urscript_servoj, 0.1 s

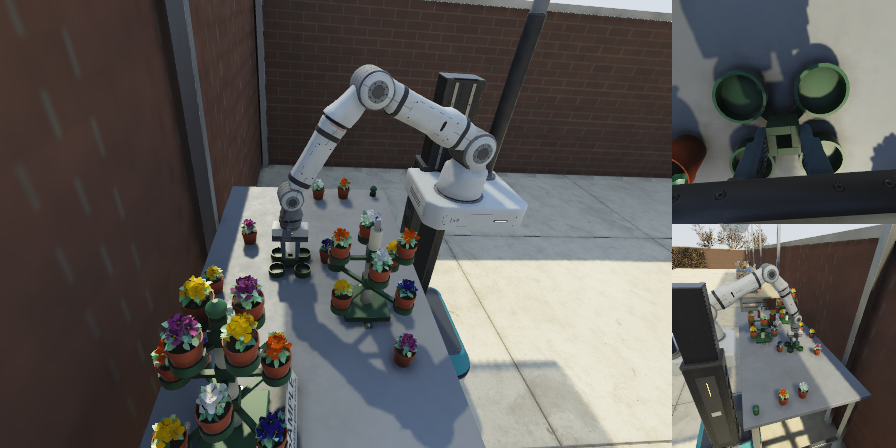R joints 79 59 92 0 29 -78, 174 -563 777, 0 0 -100, -1 -100 0, 32. Torso joints 562. Base. Camera 1070 -534 1506, -83 10 -55, 8 99 7
servoj([1.3703, 1.0269, 1.6094, -0.0013, 0.5035, -1.3578])
rq_move(182)
set_torso([0.562])
set_base([0.000, 0.000, 0.0000])

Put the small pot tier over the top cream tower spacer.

servoj([1.3704, 1.0058, 1.6195, -0.0013, 0.5137, -1.3579])
rq_move(254)
